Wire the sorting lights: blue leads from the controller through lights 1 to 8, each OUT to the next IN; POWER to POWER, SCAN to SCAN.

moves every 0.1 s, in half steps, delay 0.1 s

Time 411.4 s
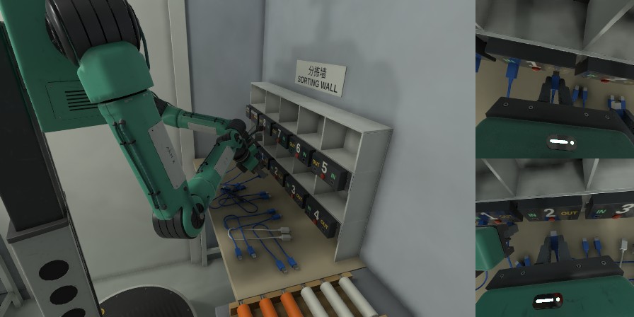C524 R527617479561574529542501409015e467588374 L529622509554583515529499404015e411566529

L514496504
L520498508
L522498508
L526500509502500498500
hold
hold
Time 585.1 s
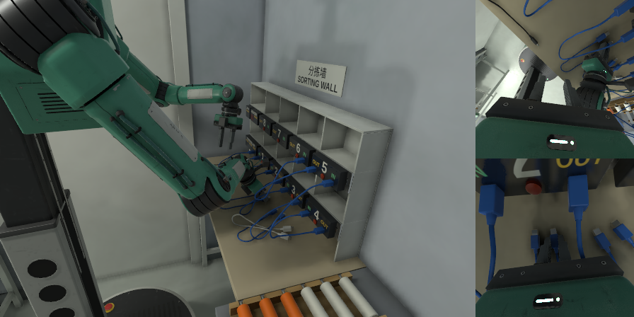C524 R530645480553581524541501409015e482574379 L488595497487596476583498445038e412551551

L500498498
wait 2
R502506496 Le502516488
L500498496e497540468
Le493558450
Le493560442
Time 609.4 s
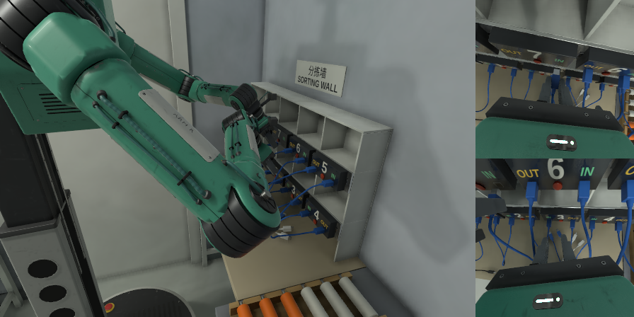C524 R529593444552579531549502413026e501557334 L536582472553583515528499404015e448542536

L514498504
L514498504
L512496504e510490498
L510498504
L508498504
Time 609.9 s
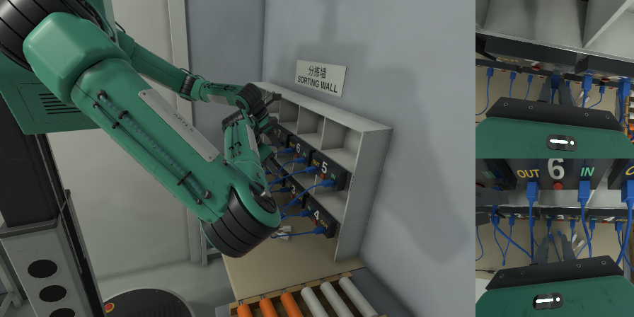C524 R529592444552579531549501413026e501557334 L539583473553583515528499404015e449541535

hold
hold
L510498504
L516498506
L520500508
L524500509
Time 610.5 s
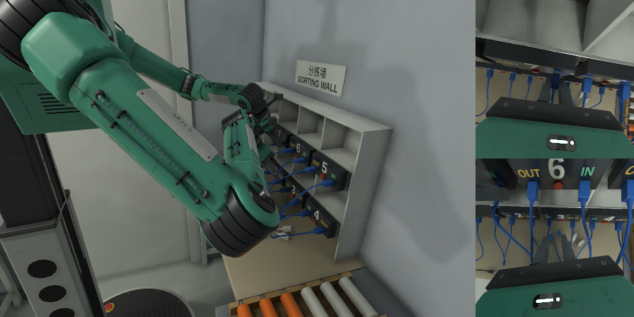C524 R529592444552579531549501413026e501557334 L541583473553584515528499404015e450540534

L520500508
hold
hold
L512500506
L506500504
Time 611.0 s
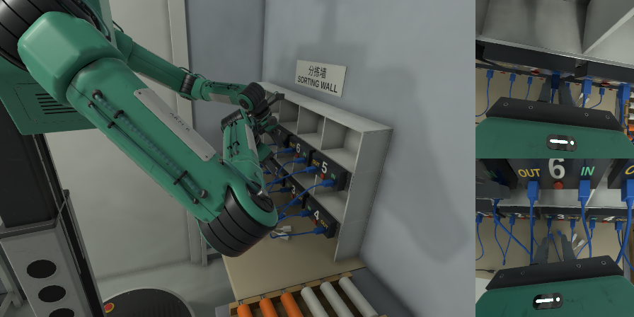C524 R529592444552579531549501413026e501557334 L541583473552584514528499404015e450540534

L500498502
L496498500
L494498498
hold
hold
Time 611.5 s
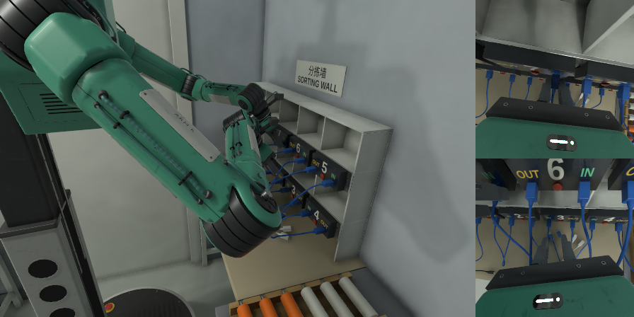C524 R530593444552579531549502413026e501557334 L541583473554583515528499404015e449541535

L496498498500500500511
hold
hold
hold
R494502500 L496494502
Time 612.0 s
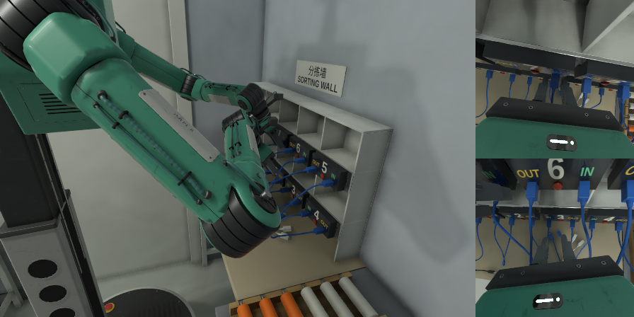C524 R529593444552579531549501413026e501557334 L540583473553583515528499404026e449541535

R486512498500502502500 L496488500
R470528497498502502500 L492478498
R454550493496504504500 L486466494
R450566491496506504500e474528503 L466472487500506498500e494490512
R460570493 L435496473500514498500e476504521
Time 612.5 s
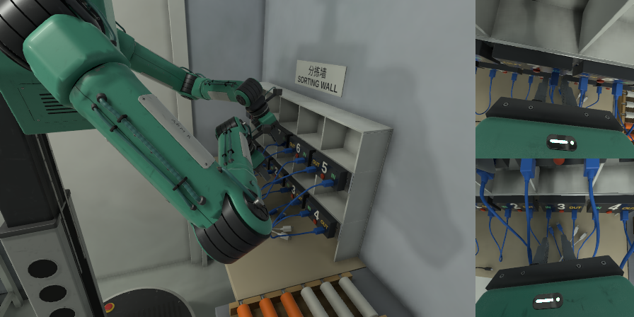C524 R522602443551581528547501412026e496562335 L537577472554583514526499404026e449539536

R472572495500504500500 L411520464500518498500e462518521
R478574498500504500500 L405530460500520498500e458524519
R482572500 L405534456502522498500e460524515
R488564506502502498500 L407538456502522498500e460526513
R502554508 L411542456500520498500e462528509
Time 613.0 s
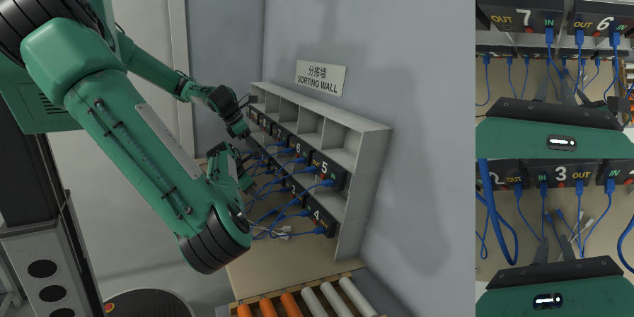C524 R516621443552581527544501410026e489568336 L513585461558582504508500400026e439545541

R520542506 L417550454500520498500e464530503
R536528505 L423558450500522498500e468534495
R542516503 L435566445500522498500e474536487
R544508501500498500500 L445574443500520500500e480538478
R542504501500496500500 L457578441500518500500e487538470
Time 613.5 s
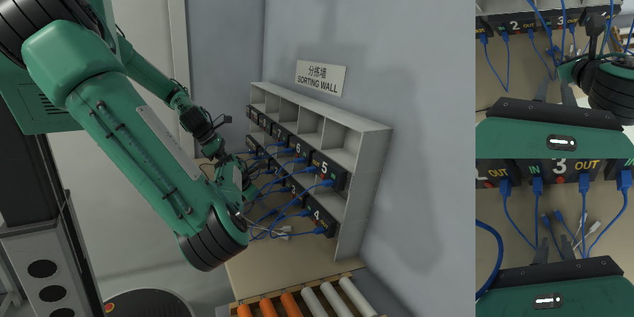C524 R525629445552581527544501410026e490568338 L495601448559581493489500401026e431554539

R540506501498496502500 L471580443500514502500e495536466
R536510503498494502500 L487580454500512502500e501530466
R532514503500494500500 L505574468500508502500e503524470
R528524503500494500500 L522570484e505518474
R522522506500496500500 L528556491e508512478
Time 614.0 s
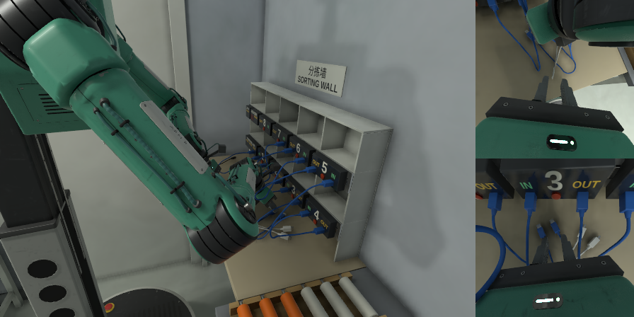C524 R535633446550582529549501413026e494566340 L494621438557581488481500402026e431562530

R516516504 L522538498
R508510502500498500500 L512520498
R502504500 L506508500
L502502500
hold
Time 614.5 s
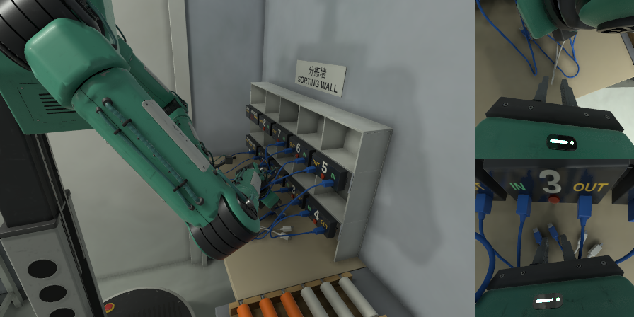C524 R537636446550582529550501413026e494566341 L497627437557581488481500402026e431563528

hold
L498500500
hold
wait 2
R502506502500496500500 L504510500
R506512506500490500500 L510522500500496500500
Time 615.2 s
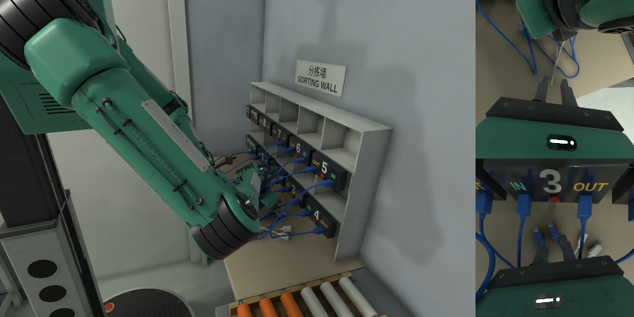C524 R537636446549582530551501414026e494566342 L498628437557581488481499402026e431564527

R512520508500484500500 L514530502
R516526510500482500500 L514530500498496500500
R514528512500486500500 L512528500
R512524512 L508522498e508502490
R512520510 L504512498
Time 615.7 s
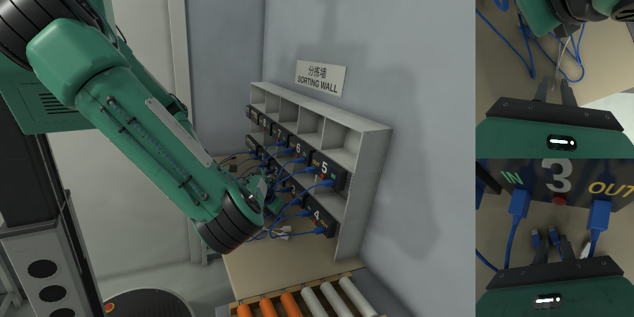C524 R541643449546582535560501420026e495565345 L501636437557581489483499401026e431566524

R510516508 L500502500
R508510506
R504506502
R504506502500498502474 L500500500500500500474
hold
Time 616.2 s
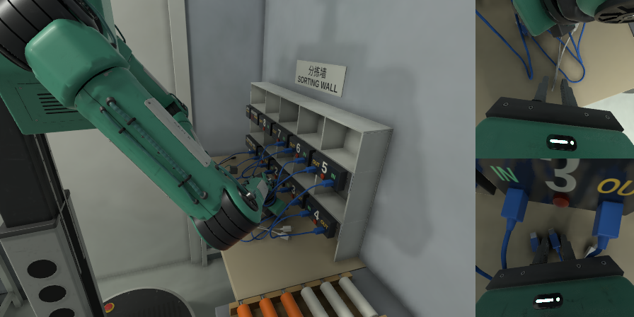C524 R542645450546581536560501420016e495566347 L501637437557581489483499401020e432566524

hold
R502506500498500502500 L500498500
hold
hold
hold
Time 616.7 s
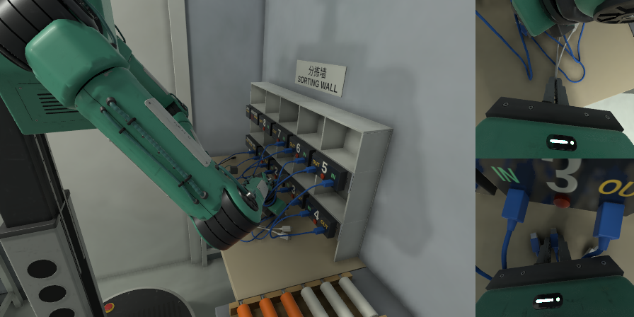C524 R542645450547581535560500420015e495566347 L502637437557581489483499401003e432566524

hold
hold
L500500502
hold
hold
hold
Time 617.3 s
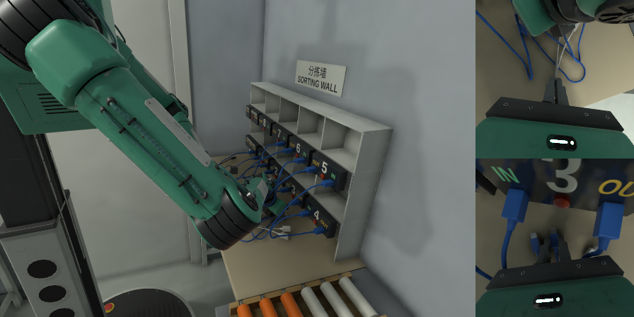C524 R542645450547581535560500420015e495566347 L502637437557581489483499401003e432566524

Le484512494
L500498498e456534485
Le433550473
Le425554466
L498500500e425552460
